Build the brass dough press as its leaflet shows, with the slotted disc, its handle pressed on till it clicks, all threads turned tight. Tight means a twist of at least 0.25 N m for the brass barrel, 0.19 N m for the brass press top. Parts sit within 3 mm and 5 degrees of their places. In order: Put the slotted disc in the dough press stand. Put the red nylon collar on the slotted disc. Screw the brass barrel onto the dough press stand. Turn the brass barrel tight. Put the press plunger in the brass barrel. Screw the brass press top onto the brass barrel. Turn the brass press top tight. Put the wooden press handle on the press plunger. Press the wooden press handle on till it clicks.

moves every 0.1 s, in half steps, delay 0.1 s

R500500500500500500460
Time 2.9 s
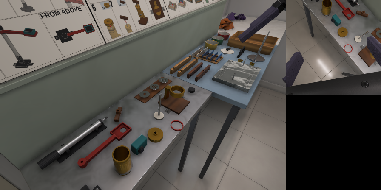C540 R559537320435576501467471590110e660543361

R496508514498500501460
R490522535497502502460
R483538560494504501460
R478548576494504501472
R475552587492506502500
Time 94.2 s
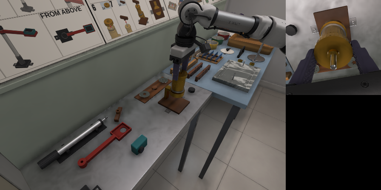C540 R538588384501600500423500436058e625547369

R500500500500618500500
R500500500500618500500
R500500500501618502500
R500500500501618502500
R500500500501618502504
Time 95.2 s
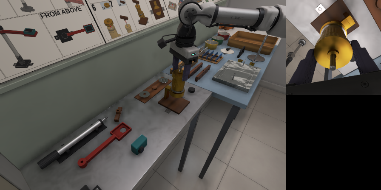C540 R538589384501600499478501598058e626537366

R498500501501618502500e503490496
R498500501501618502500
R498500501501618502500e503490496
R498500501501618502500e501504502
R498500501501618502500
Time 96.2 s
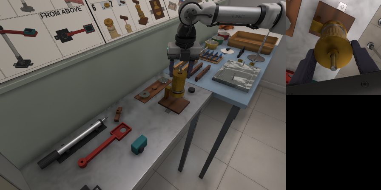C540 R538589384501600499597499475058e626534365

R498500501501618502500
R498500501501618502500
R498500501501618502500e500476491
R499500503501610502500
R499498503501572502500
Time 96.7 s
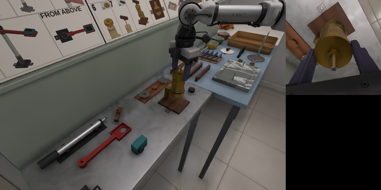C540 R538589384501600499530499405058e626531364

R499498503501530502500
hold
hold
R498498501501500502510
hold
hold
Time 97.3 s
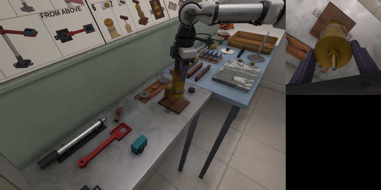C540 R538589384501600499517499401058e626530364

R499498503502498499500
R501500502
hold
R502500499500492500500
R500500500500454500500
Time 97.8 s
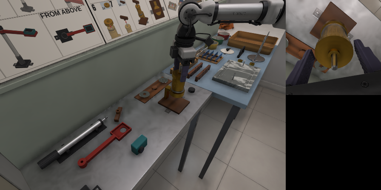C540 R538589384501600500517500402068e626530364

R500500500500412500500
R499500498500388500500
R500500500500384500500
R500500500500382500500
R501502502502382499500
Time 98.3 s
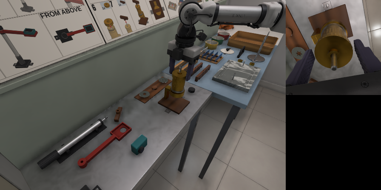C540 R538589384500600500583500444068e626536366

R500502500502382499500
R500500500501384497500
R499500498499384498500e496530509
R500500500500382500500
R500502500500382500500
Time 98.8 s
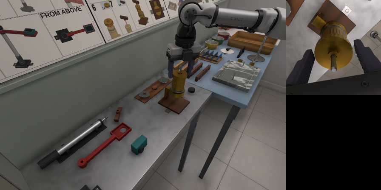C540 R538589384501600500591500542068e626542368

R500500500500382500500
R499500498500384500500
R500500500500384500500
R500500500502382499500
R500500500502382499500e501490497
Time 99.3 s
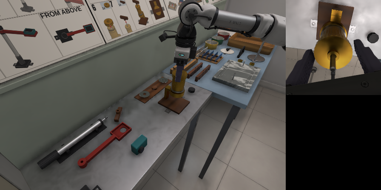C540 R538589384500600500512500599068e625547369

R500500500500382500500
R501498502499384498500
R500500500499382498500
R500502500500382500500e502496499
R502502499500382500500e505486497
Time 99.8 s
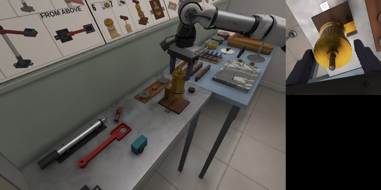C540 R538589384501600500421501561068e625546369

R503498501500384500500
R500500500500384500500
R498502501500384500500
R498500501502382499500e501490497
R500498500502382499500
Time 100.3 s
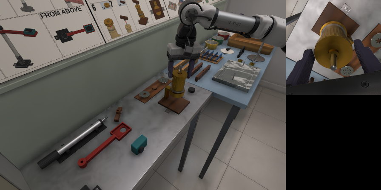C540 R538589384500600500406500465068e625546369

R502498499500382500500
R499502498499390498500
R498502501500428500500
R500500500500470500500
hold
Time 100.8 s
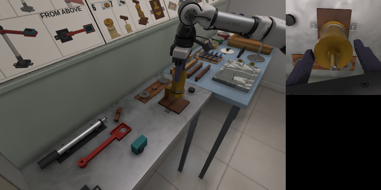C540 R538589384500600500463500407068e625548369

hold
hold
R500500500500500500484
hold
hold
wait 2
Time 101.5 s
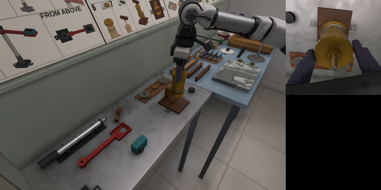C540 R538589384500600500463500407059e625548369

hold
R500500500500524500500
R500500500500566500493
R500500500500600500504e506478494
R500500500500612500500
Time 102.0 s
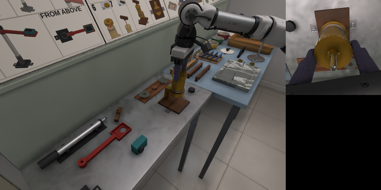C540 R538589384500600500431500428058e626546369

R500500500500612500500
R500500500500612500500
R500500500500612500500
R500500500500614500500
R500500500500614500500
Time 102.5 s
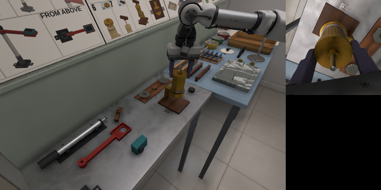C540 R538589384501600500401501517058e626541368

R498500501501612502500
R498500501501612502500
R498498501501612502500
R498498501501614502500
R498498501501614502500e501492497
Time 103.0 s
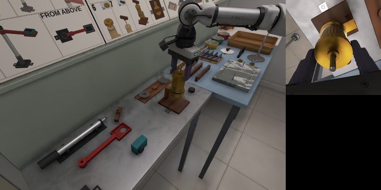C540 R538589384501600499460501591058e626535366

R498498501501612502500e502498499
R498498501501612502500
R498498501501612502500e501504502
R498498501501614502500
R498498501501614502500e503496498
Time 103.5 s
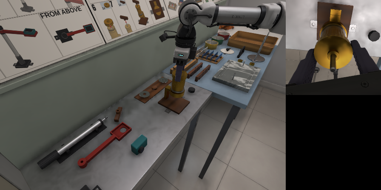C540 R538589384501600499554500584058e626535366

R498498501501614502500e501494497
R498498501500612500500e499508503
R498498501500614500500
R500498500498616501500e499496498
R500500500499618503500e501504502
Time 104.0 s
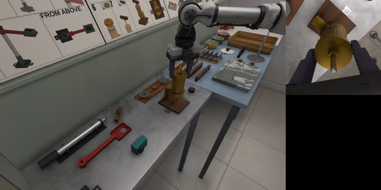C540 R538589385501600500600499503059e626534365

R499500498499616503500
R499500498500614500500e497496499
R498500501500592500500e499510503
R499500503500552500500
hold
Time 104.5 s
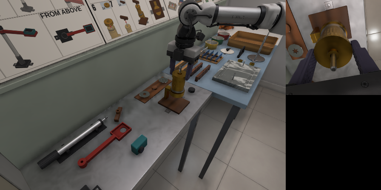C540 R538589384501600499572499431059e626536366

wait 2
R498500501501502502490
hold
R498500501501522502500
R498500501501556502500
R498500501501586502500
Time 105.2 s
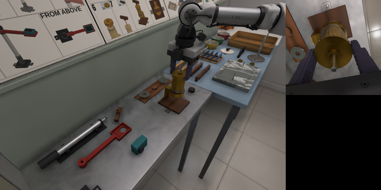C540 R538589384501600500566499424059e626535366

R501500502501598502500
R501500502500580500500
R501500502500546500490
R498500501501516502490
R499500503501504502490
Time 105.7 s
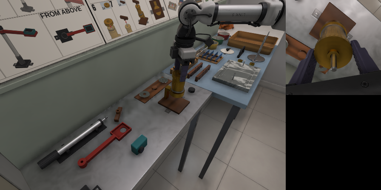C540 R538589384501600500514499401058e626531364

hold
hold
hold
hold
R501500502500502500511
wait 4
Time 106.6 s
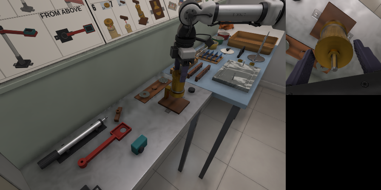C540 R538589384500600499513499401069e626531364

hold
R499500498502478499500
R499500498502442499500e500520509
R500500500500412500500
R501500502500400500500
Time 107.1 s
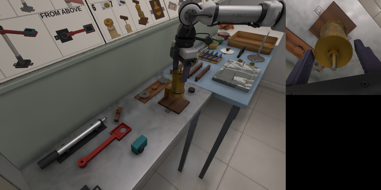C540 R538589384500600500545500411069e626534365

R501500502500398500500
R499500498500398500500
R500500500502400499500
R500500500502400499500
R500500500501400497500
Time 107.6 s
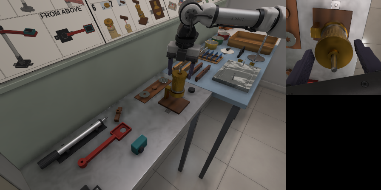C540 R538589384500600500598500478069e626539367

R500502500499398498500
R500502500500398500500
R500500500500398500500
R500500500500420500500
R499500498500458500500
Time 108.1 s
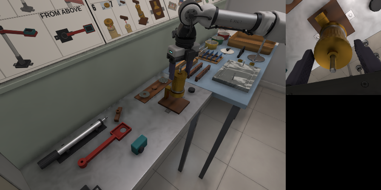C540 R538589384501600500581500558069e626543368

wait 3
R500500500500500500460
R500500500500500500460
R500500500500500500460
hold
hold
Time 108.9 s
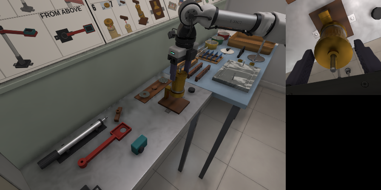C540 R538589384500600500578500562065e626543368

R500500500500500500460
R500500500500500500490
R500500500500504500490
R500500500500508500490
hold
hold
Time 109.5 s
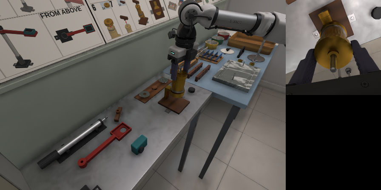C540 R538589384500600500579500561059e626543368

hold
hold
hold
R500500500500504500514
hold
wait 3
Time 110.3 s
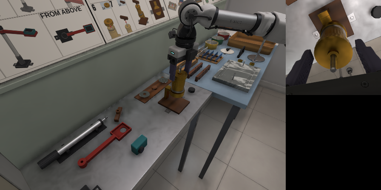C540 R538589384500600500580500560072e626543368

hold
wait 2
R500472500
R497444499
R489420497503496505500
R477418492506492510500
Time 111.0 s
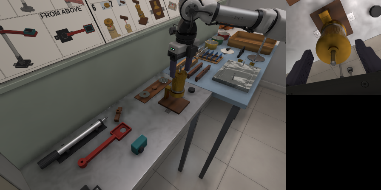C540 R537582384500600500580500560072e625539367

R451436486511486519500
R426460477515482524500
R409484473517480527500e471510502
R404494471518480529500
R405498473516480530500
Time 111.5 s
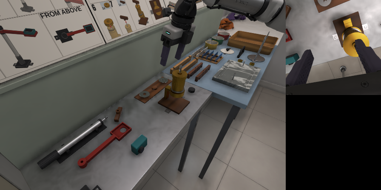C540 R521570379481598510571507570072e619537366

R406498470518478529500
R406502470518478529500
R406508470516480530500
R409518473517480531500
R415530474519480531500
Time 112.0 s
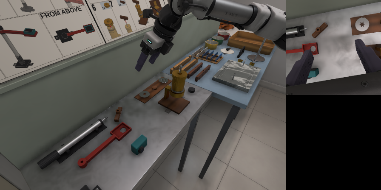C540 R498571372455588517555512583072e611542367

R423548476518480529500
R432562481516480530500
R449574487516478530500
R463582491518478529500
R476586495518480529500
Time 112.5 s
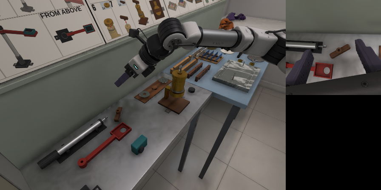C540 R481585366431570519536510593072e611557370

R486588496516480530500
R494588501516480530500
R497584499517480527500
R497570499515484524500
R499552498510488517500
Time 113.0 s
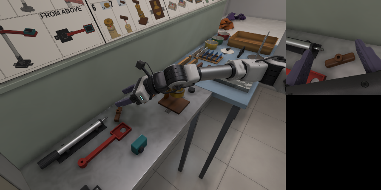C540 R478606365414549514517502598072e619581370

R500530500506492510500
hold
hold
hold
R483520503500500500463
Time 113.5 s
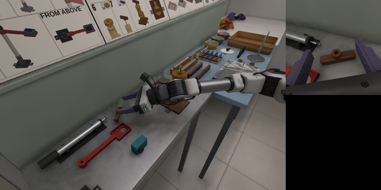C540 R478611365410542511512500599072e621586369

R468538504
R467548502
R479538503e478516494
R490522503e489508497
R497508502
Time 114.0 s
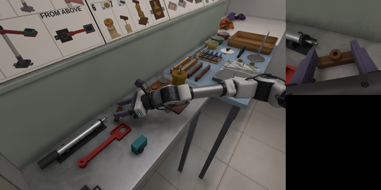C540 R472619365410542511512500599043e615591368

hold
hold
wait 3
R500500500500500500465
hold
hold
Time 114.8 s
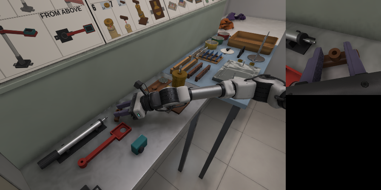C540 R472620365410542511512500599030e615591367

hold
hold
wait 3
R500482500
R500466500499500498500
R500454500504498491500
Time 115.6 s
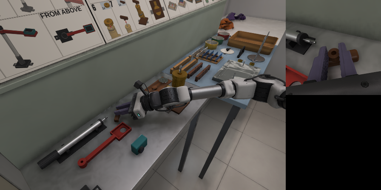C540 R472617365410542511512500599019e615589368

R502454499508496482500
R502458499513492474500e477384513
R503466498515488469500
R503468498518486467500
R504466500518484467500
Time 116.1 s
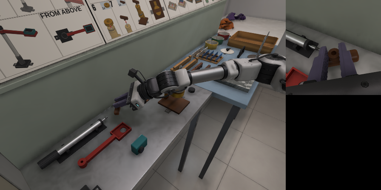C540 R472608365419557511505488599019e609563370

R504464500519482469500
R504462500520478470500
R505460497521476472500
R506456499520476475500
R506452499521474477500
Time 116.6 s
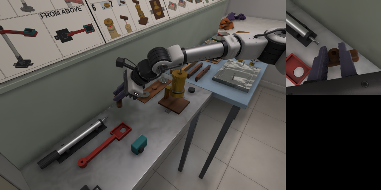C540 R474599365434575509482472594019e602546366

R507450501522472481500
R510450501524468485500
R514450504524468489500
R518450504526468493500
R521450504526468497500
